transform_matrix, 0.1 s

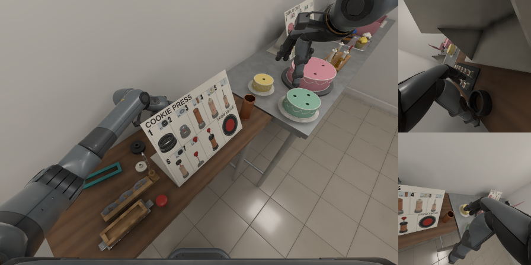R 555 -242 421, 0 0 -100, 100 0 0, 96, tips 17 -13 122, 29 106 123, 6 107 125, -13 40 67. L 708 169 84, 39 6 -92, -34 94 -9, 92, tips 17 8 124, 29 -101 125, 6 -101 125, -13 -40 67. Base. Head 0 53. Camera 125 0 698, 61 0 -79, 0 -100 0
right matrix: -0.001 1.000 -0.001 0.555 1.000 0.001 0.000 -0.242 0.000 -0.001 -1.000 0.421; gripper: 0.096; thumb: 0.017 -0.013 0.122; index: 0.029 0.106 0.123; middle: 0.006 0.107 0.125; ring: -0.013 0.040 0.067
left matrix: -0.856 -0.344 0.386 0.708 -0.350 0.935 0.058 0.169 -0.381 -0.086 -0.921 0.084; gripper: 0.092; thumb: 0.017 0.008 0.124; index: 0.029 -0.101 0.125; middle: 0.006 -0.101 0.125; ring: -0.013 -0.040 0.067
base: 0.000 0.000 0.000
head: 0.001 0.919

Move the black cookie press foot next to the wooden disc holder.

right matrix: -0.001 1.000 0.000 0.555 1.000 0.001 0.000 -0.242 0.000 0.000 -1.000 0.420
left matrix: -0.853 -0.352 0.385 0.716 -0.357 0.932 0.061 0.170 -0.381 -0.085 -0.921 0.066; gripper: 0.082; thumb: 0.017 0.003 0.124; index: 0.028 -0.096 0.125; middle: 0.006 -0.096 0.125
